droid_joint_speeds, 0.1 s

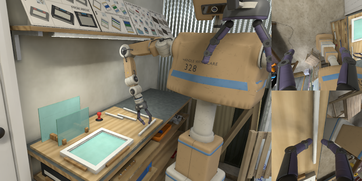R joints 47 84 -130 113 -12 -3 -9, 27 -382 58, -12 39 -91, -27 87 41, 24, tips 0 -21 146, 0 20 146. L joints 156 4 -145 82 -60 70 -117, 394 210 564, 0 0 -100, 0 -100 0, 126, tips 0 75 146, 0 -74 147. Torso joints 681. Base. Camera 879 355 607, -68 -68 -28, -72 70 4

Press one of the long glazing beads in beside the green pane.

[0.00, 0.00, 0.00, 0.00, 0.01, 0.00, 0.00, 0.81, 0.000, 0.000, 0.000, 0.000, 0.000, 0.000, 0.01, 0.01, 0.00, 0.01, 0.00, 0.00, 0.00, 0.00, 0.000, 0.000, 0.000, 0.000, 0.000, 0.000, 0.000, 0.000, 0.000, 0.00]
